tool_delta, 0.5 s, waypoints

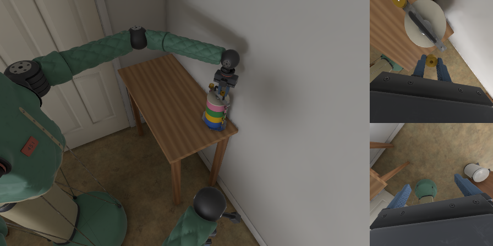R 77 804 205, 0 100 0, 6 0 -100, 110. L 217 814 866, -1 100 -1, 89 0 -45, 27. Base. Camera 1129, 1 78 63, 100 -2 0

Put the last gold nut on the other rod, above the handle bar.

R499501500 L514532500500501491473 B500500500
